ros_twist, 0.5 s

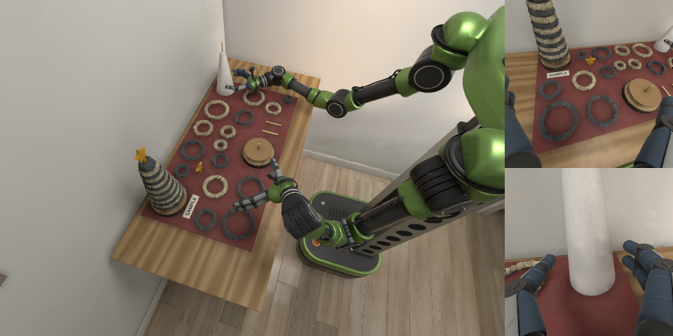R 838 -350 904, 99 -1 -14, -1 -100 0, 94, tips 0 -56 146, 12 55 147, -12 55 147. L 546 255 1059, 83 -25 -50, -30 -95 -1, 126, tips 0 103 127, 12 -101 129, -12 -101 129. Base. Camera 461 610 1771, 12 -49 -86, -96 -29 3

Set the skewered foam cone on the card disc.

right_twist: {linear: {x: 0.037, y: 0.000, z: -0.006}, angular: {x: 0.00, y: 0.00, z: 0.00}}
right_gripper: {position: 0.083}
right_thumb: {thumb_x: 0.000, thumb_y: 0.013, thumb_z: 0.000}
right_index: {index_x: 0.000, index_y: -0.009, index_z: 0.000}
right_middle: {middle_x: 0.000, middle_y: -0.010, middle_z: 0.000}
left_twist: {linear: {x: 0.000, y: 0.000, z: 0.000}, angular: {x: 0.00, y: 0.00, z: 0.00}}
left_gripper: {position: 0.126}
left_thumb: {thumb_x: 0.000, thumb_y: 0.000, thumb_z: 0.000}
left_index: {index_x: 0.000, index_y: 0.000, index_z: 0.000}
left_middle: {middle_x: 0.000, middle_y: 0.000, middle_z: 0.000}
cmd_vel: {linear: {x: 0.000, y: 0.000}, angular: {z: 0.000}}
